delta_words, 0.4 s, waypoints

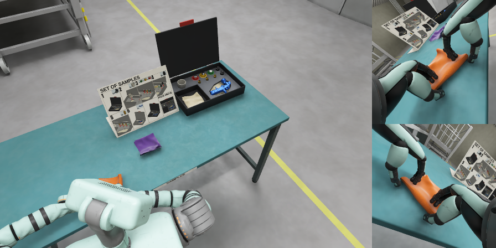R -335 1163 569, -21 98 3, -31 -10 95, 29, tips 12 19 104, 18 60 105, 3 60 105. L -425 1163 561, 20 98 7, -13 10 -99, 29, tips 12 -19 104, 18 -60 105, 3 -60 105. Base. Camera 1180, 0 75 66, 100 0 0

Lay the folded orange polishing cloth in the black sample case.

R left 1 down 4 close 1t500500500i500500500m500500500 L right 1 down 6t500500500i500500500m500500500 B500500500
